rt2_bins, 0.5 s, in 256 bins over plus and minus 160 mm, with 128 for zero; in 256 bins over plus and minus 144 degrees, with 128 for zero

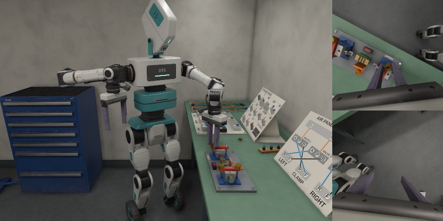R 345 -369 209, 0 0 -100, 44 -90 0, 100. L 574 66 92, 0 0 -100, -100 -10 0, 31. Base. Camera 1406 -656 602, -84 45 -29, 48 88 -2

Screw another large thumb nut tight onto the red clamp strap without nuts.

0 128 128 128 128 128 128 55 128 128 128 128 128 146 227 128 128 128
